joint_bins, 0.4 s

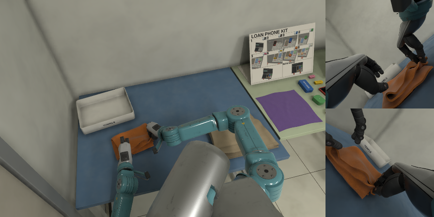R joints 89 36 -93 108 23 -69 83, 611 -111 836, 27 2 -96, 96 7 27, 0, tips 16 36 125, 21 53 126, 5 49 126. L joints 31 13 -38 113 -17 -43 36, 599 28 878, 69 -24 -68, -64 22 -73, 28, tips 15 -25 124, 21 -68 126, 4 -68 125. Torso joints 204. Base. Camera -5 146 1781, 59 -32 -75, -53 -85 -6

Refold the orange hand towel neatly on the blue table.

128 128 128 128 128 128 128 0 128 128 128 128 128 128 128 128 128 123 127 115 127 89 108 162 75 128 128 128 128 128 128 128 128 128 128 128 128 128
